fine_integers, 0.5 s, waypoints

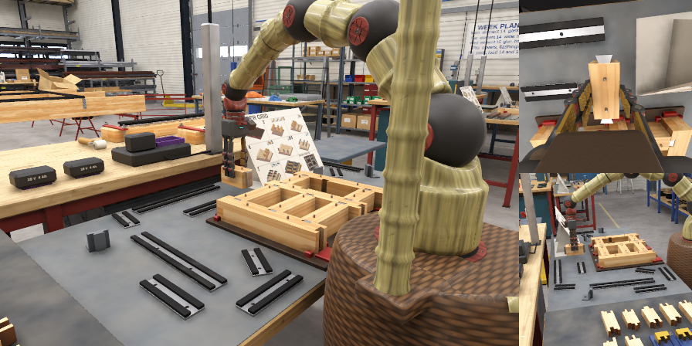R 782 -62 95, 0 0 -100, 18 -98 0, 49. Base. Camera -278 592 436, 78 -56 -27, -58 -82 0
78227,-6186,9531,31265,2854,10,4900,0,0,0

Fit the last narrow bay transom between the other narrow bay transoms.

75648,-6891,16846,31271,-2687,-292,3717,10,11,-1
